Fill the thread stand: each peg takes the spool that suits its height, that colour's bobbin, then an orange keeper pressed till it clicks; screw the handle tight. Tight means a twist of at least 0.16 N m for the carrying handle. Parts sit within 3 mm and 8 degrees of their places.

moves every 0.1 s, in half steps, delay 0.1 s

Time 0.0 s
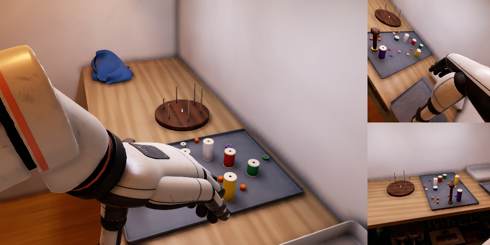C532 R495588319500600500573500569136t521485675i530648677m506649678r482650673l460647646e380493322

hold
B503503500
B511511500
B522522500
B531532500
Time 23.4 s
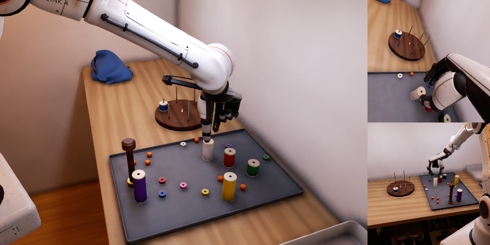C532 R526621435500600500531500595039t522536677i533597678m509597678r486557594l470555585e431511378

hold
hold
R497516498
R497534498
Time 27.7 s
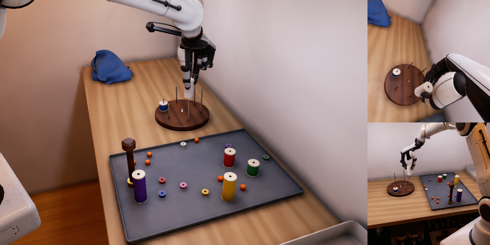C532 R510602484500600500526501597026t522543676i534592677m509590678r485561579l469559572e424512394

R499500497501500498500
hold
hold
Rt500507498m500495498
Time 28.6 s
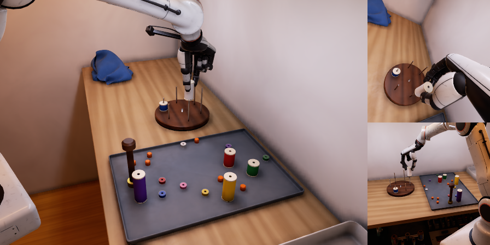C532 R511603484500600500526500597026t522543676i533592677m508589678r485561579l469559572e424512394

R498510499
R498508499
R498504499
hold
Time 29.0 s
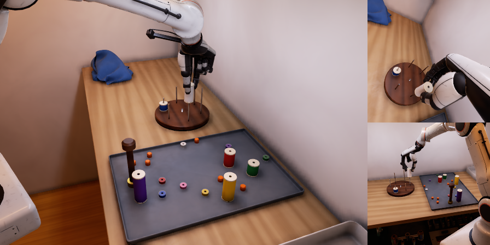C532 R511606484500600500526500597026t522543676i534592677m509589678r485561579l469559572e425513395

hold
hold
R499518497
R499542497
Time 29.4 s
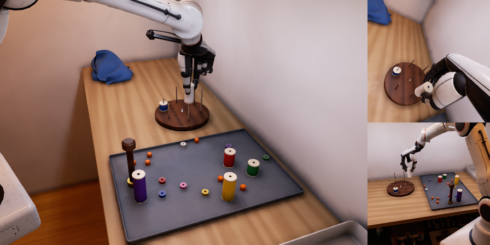C532 R511606484500600500526500597026t522543676i534592677m509589678r485561579l469559572e425513395

R499564497
R499574497
R498568496t500509498i499496499
R498550496t500511498i499495499m500495498
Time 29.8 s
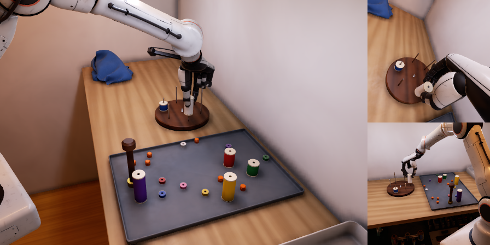C532 R511621484500600500526500597026t522543676i534592677m509589678r485561579l469559572e428516397

R498528496t501512497m500494498
R499516497
R498506499i499494499
hold
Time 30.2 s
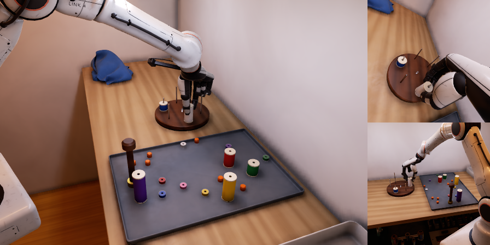C532 R511627484500600500526500597025t522544676i534592677m509589678r485561579l469559572e430518398

R498498499
hold
Rt500507498i499496499m500496498
Rt500502500i500499500m500499500
Rt500499500i500501500m500501500
Rt500499500i500502500m500501500
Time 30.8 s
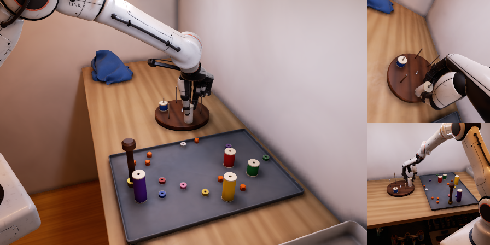C532 R511627484500600500526500597026t522543676i533592678m509590678r485561579l469559572e430518398

Rt500499500i500502500m500502500
Rt500498500i500503500m500503500
Rt500495500i500504500m500506500r500499502l500499502
Ri500503500
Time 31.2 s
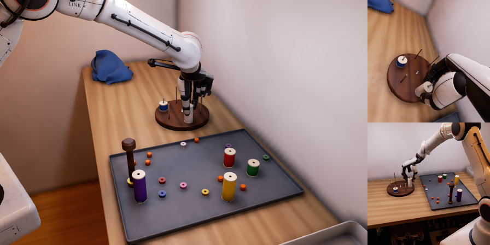C532 R511627484500600500526500597030t522542677i534595678m509592678r485561579l469559572e430518398

Ri500501500m500503500r500497508l500499506
Rt499498500i500499500r500498505l502496506
R499492497r501496506l502498508
R499472497r500499507l501499505
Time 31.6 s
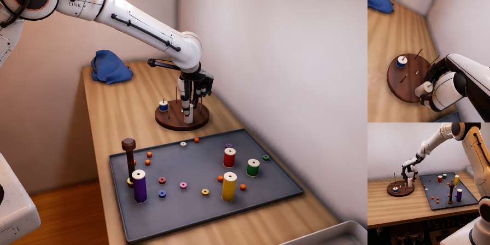C532 R511627484500600500526500597038t522537677i534597678m509597678r486558586l469557577e430518398

R500448496l500501504
R505424480r500501505l500500503
R512414459500502500500
R519430430500504500500r500500501
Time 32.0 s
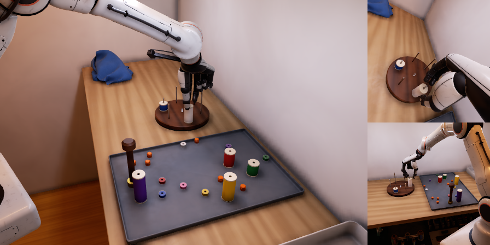C532 R511617482500600500526500597039t521536677i534596678m509597678r486557593l469556583e427515395

R525456408499506502500
R529476397499508502500
R529484392499508502500
R529492392499508502500
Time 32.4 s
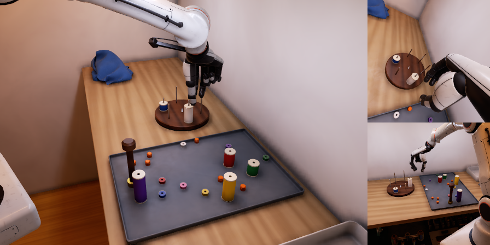C532 R516606464501600501530499595039t521536677i534596678m509597678r486557594l469556585e423509386

R530498391497510501500
R529502392496510502500
R529504392499510502500
R529506392499510502500
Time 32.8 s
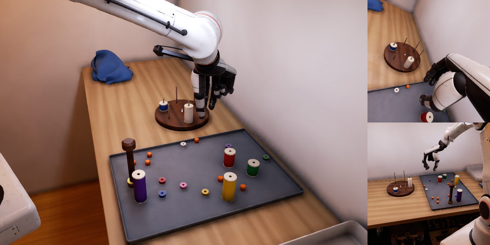C532 R523605441500600501537499593039t521536677i534596678m509597678r486557594l469556585e423506378

R528508394497510501500
R528510394497510501500
R528512394497510501500
R528518394497508501500
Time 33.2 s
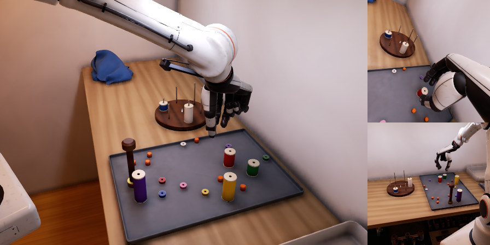C532 R529607418500600501544499590039t521536677i534596678m509597678r486557594l469556585e424506371

R528522398498506499500
R523530412498506499500
R516536431
R509538459497502501500
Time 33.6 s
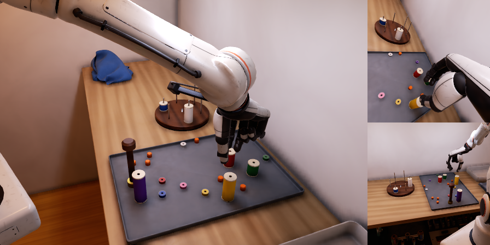C532 R535612397500600501549499587039t521536677i534596678m509597678r486557594l469556585e428508364

R503530486
R498516499
hold
hold
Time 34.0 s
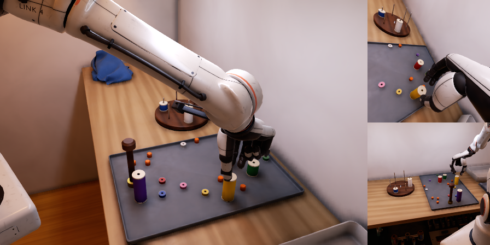C532 R537619391500600500549500587039t521536677i534596678m509597678r486557594l469556585e432511362

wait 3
R497498501
hold
R497498501
hold
hold
R496516500
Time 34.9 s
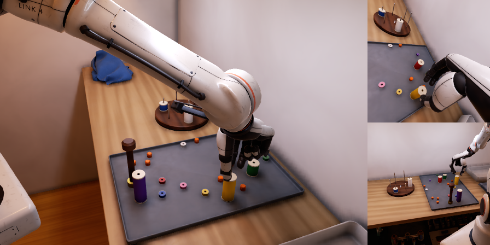C532 R537619391500600500549500587039t521536677i534596678m509597678r486557594l469556585e432510362

R496534500
R497544501
R497538501
R497524501
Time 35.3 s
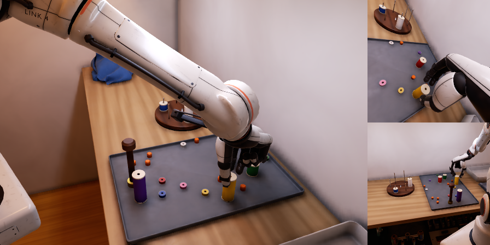C532 R536625391500600500549500587039t521536677i534596678m509597678r486557594l469556585e434512362

hold
R498496499
hold
hold
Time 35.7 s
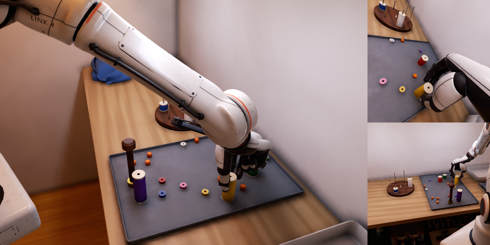C532 R536629392500600500549500587039t521536677i534596678m509597678r486557594l469556585e435513362

hold
Rt500505500i500496500m500495500
hold
Rt500505500i500496500m500495500
Rt500504500i500495500m500495500
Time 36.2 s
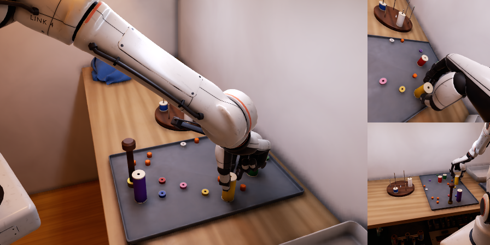C532 R536629391500600500549500587031t521540677i534593678m509592678r486557594l469556585e435513362

Rt500504500m500495500
Rt500499500i500495500m500495500
Rt500503499i500499500m500499499
Rt501509497i499498499m500498498r500501497l501500498
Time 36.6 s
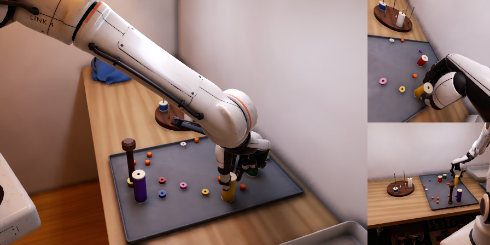C532 R536629391500600500549500587027t521540677i534589678m509588678r486557594l469556585e435513362

Rt501515496i499497498m500497498r500500496l501501496
Ri499495498m500495498r500500496
Rr500500496l501501496
Rt501511498m500494498r500500496l501501497
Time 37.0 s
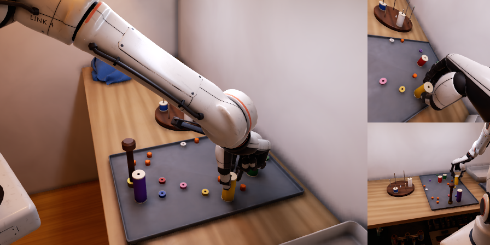C532 R536629391500600500549500587025t521544676i533590678m509589678r486557590l470557581e435513362

Rr500501496l501501497
Rr500501496l500501497
hold
R496484502r500501496l500501497
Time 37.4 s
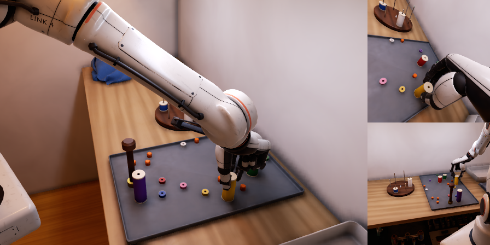C532 R536629391500600500549500587025t522544676i534590678m509589678r486558585l470558577e435513362

R497462505
R493446524r499501497l500501497
R489442556
R483446582r499502498
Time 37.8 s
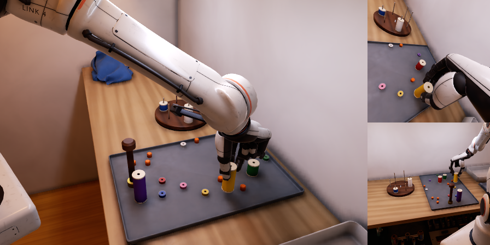C532 R536621395500600500550500587025t522544677i534590678m509589678r486559581l469559574e432511363

R483454591
R483460591
R482462596
R481464595503498499500
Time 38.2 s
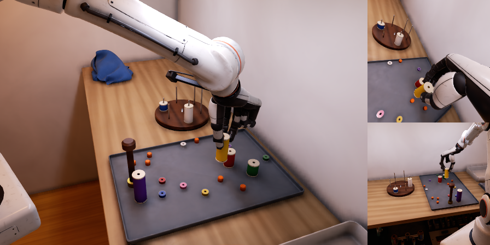C532 R532611415500600499549501587025t522544677i534590678m509589678r485560580l469559573e427507370

R481466595
R481468595
R482470596
R482470596
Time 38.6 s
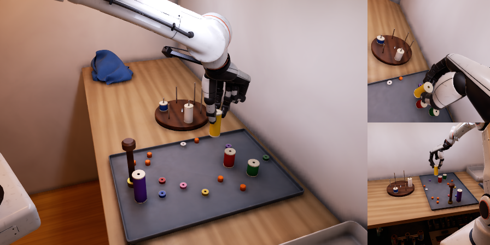C532 R529604437500600500549500587025t522544677i534590678m509589678r485560580l469559573e424507376

R482470596501498498500
R481472598
R482474596
R482474596
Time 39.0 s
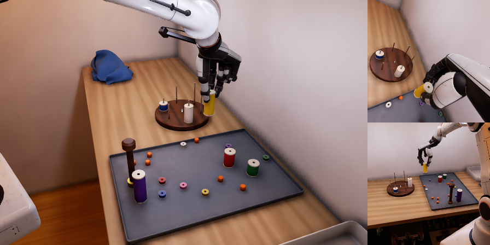C532 R526599458500600499548501588025t522544677i534590678m509589678r485560580l469559573e424508384

R481474595
R481476595
R481476598
R482478596503498499500
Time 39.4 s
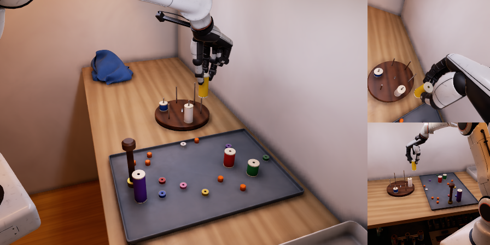C532 R522593480500600499548501588025t522544677i534590678m509589678r485560580l469559573e425511392

R483482599
R483486599
R483492599
R483502591
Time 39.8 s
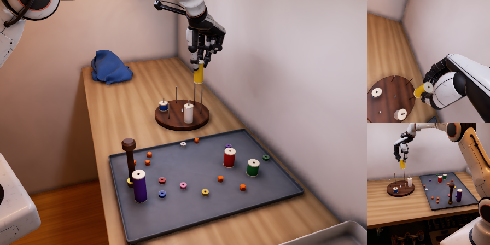C532 R518590502499600500547501588025t522544677i534590678m509589678r485560580l469559573e428519403

R486518577
R489528551
R496530523
R501520503
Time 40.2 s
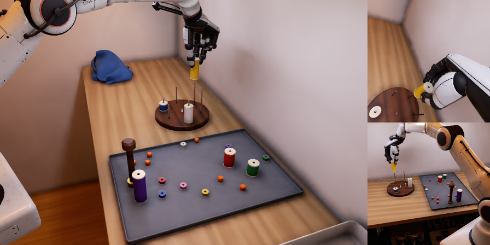C532 R516595517499600499547501588025t522544677i534590678m509589678r485560580l469559573e431529413

R500508496
hold
hold
hold
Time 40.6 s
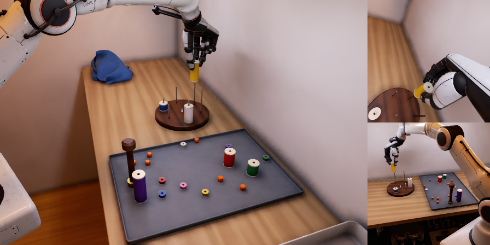C532 R516597517500600500547500588025t522544677i534590678m509589678r485560580l469559573e430529413

R500498496
R501498494
hold
R500496496
hold
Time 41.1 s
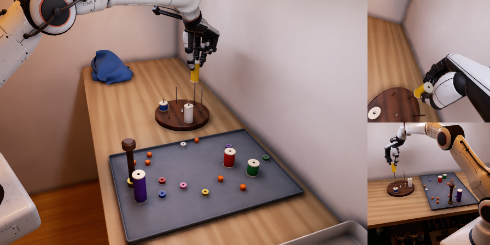C532 R516597517500600500547500588025t522544677i534590678m509589678r485560580l469559573e431529413

hold
hold
R501500498
R501504498
R499508497
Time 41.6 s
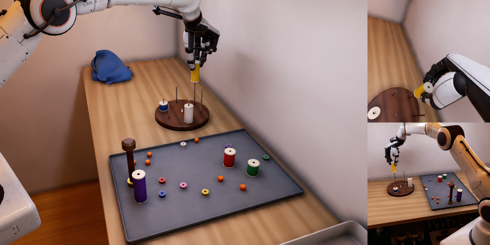C532 R517597517500600500547500588025t522544677i534590678m509589678r485560580l469559573e431529413

R499508497
R499508497
R499506497
R498504499
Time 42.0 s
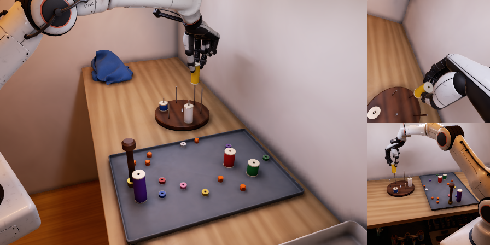C532 R517600516500600500547500588025t522544677i534590678m509589678r485560580l469559573e431529413

hold
hold
hold
R499514497
R499532497
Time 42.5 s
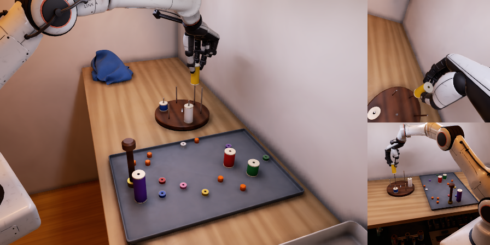C532 R517600517500600500547500588025t522544677i534590678m509589678r485560580l469559573e431529413

R499552497
R499560497
R498566496
R499562497
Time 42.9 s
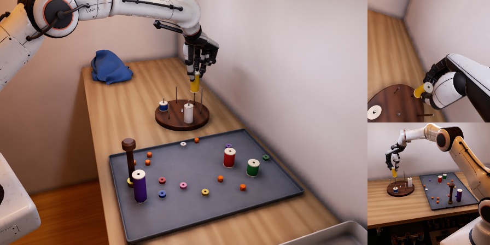C532 R517611517500600500547500588025t522544677i534590678m509589678r485560580l469559573e432531414

R499550497
R499538497
R499522497
R499510497
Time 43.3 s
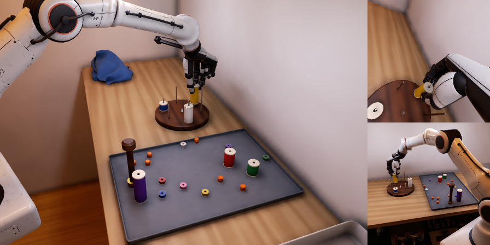C532 R517623516500600500547500588025t522544677i534590678m509589678r485560580l469559573e433534415

hold
hold
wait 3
Rt500506498i500497499m500497499
Rt500501500i500499500m500499500
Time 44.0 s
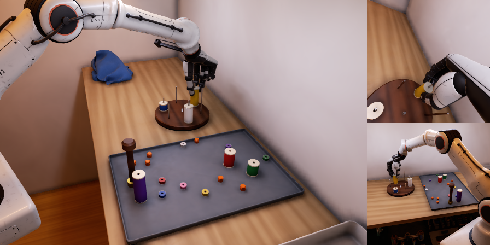C532 R517624516500600500547500588025t522544677i534590678m509589678r485560580l469559573e433534415

Rt500499500i500501500m500501500
Rt500499500i500502500m500502500
Rt500498500i500503500m500503500
Rt500497500i500503500m500503500
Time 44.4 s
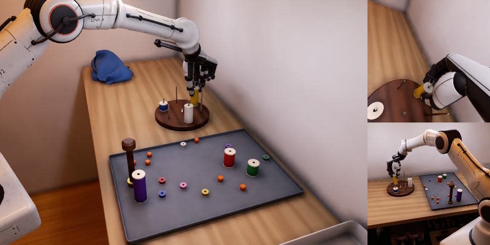C532 R517624516500600500547500588028t521542677i534592678m509591678r485560580l469559573e433534415

Rt500495500i500505500m500505500r500499502l501498503
Ri500503500r500497509l500498504
Rl501497508
Rr500499505l500499505
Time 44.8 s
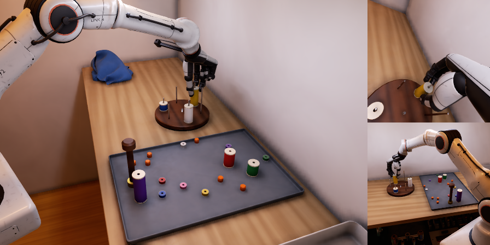C532 R517624516500600500547500588038t521537677i534596678m509596678r486559583l469558575e433534415

R498484499r500500503l500500504
R498460499r500500503l500500502
R502434488l501500502
R508420470r500500503l501500502
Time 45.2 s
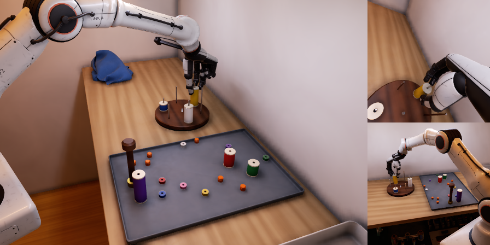C532 R517621517500600500547500588039t521536677i534596678m509596678r486557590l469557581e433533415

R516426443r500500503l501500502
R522450416
R527476400l501499501
R527492396
